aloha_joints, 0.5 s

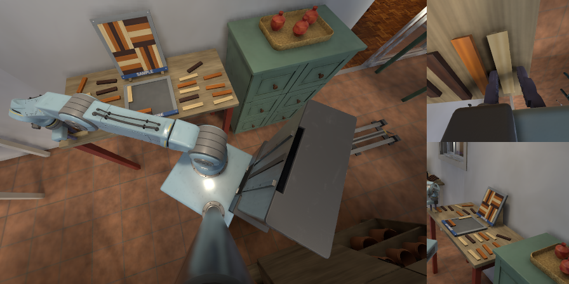R joints -15 77 5 34 -28 82 127, 751 201 20, 0 0 -100, -74 68 0, 30. Torso joints 484. Camera -33 135 685, 17 -32 -93, -88 -48 0
[-0.262, 1.337, 0.080, 0.600, -0.492, 1.432, 2.214, 0.42, 0.484]

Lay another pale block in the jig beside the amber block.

[-0.259, 1.326, 0.085, 0.625, -0.485, 1.404, 2.226, 0.00, 0.484]
